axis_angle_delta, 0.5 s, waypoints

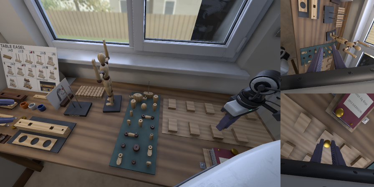R 255 -483 89, 1 0 -100, 7 100 0, 24. L 416 195 350, 45 -46 -77, 80 -18 57, 30. Base. Camera 145 -31 569, 66 -27 -70, -38 -92 0

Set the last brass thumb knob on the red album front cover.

right position: -0.9 7.7 0.4; rotation: 0.00 0.03 1.00 17.4; gripper: 1.4
left position: 0.0 0.0 0.0
base: 0.0 0.0 0.0
